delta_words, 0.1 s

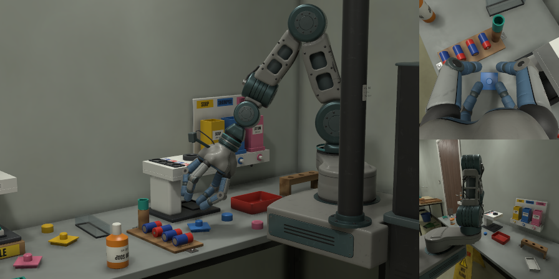R -42 437 1678, -54 83 -12, 42 39 82, 48, tips 0 -34 158, 33 0 158, 0 33 157, -34 0 158. Base. Camera 528, 0 16 99, 100 1 0

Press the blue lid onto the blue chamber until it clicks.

R left 1 down 4 near 1 tipaway 0t500500501i500500500m500500501r500500500
